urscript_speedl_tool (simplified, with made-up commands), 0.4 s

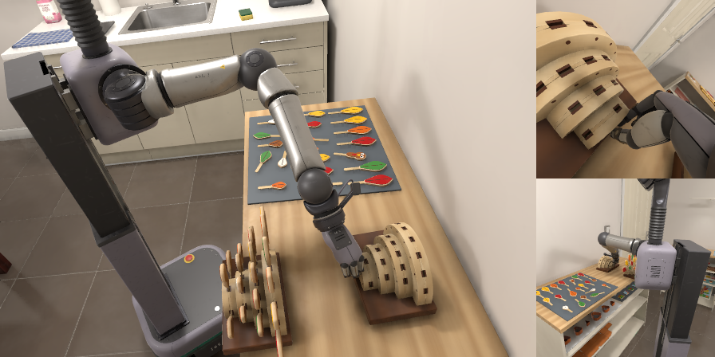R 113 667 435, 17 99 1, 31 -5 -95, 0, tips 12 30 105, 13 48 105, 5 37 63, -8 34 55. Base. Camera 712, -7 67 74, 99 11 0

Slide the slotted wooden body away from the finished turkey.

speedl(in_tool([-0.007, -0.002, -0.004, 0.00, 0.00, 0.00]), a=5)
rq_move(255)
set_thumb([0.000, 0.000, 0.000])
set_index([0.000, 0.000, 0.000])
set_middle([0.000, 0.000, 0.000])
set_ring([0.000, 0.000, 0.000])
set_base([0.000, 0.000, 0.002])
